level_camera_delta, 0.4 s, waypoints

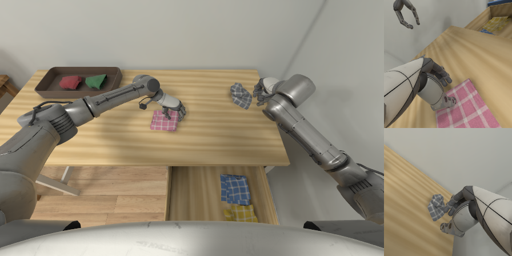R 287 517 498, 0 98 18, 0 -18 98, 28, tips 15 29 134, 25 73 135, 7 73 136, -11 73 132. L -91 664 507, 2 100 0, -100 2 6, 37, tips 14 -24 134, 25 -77 135, 7 -77 135, -11 -78 132. Base. Head 0 56. Camera 1519, 0 83 56, 100 0 0

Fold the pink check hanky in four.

R500500500t500500500i500500500m500500500r500500500 L503518500500501499499t500500500m500500500 B500500500
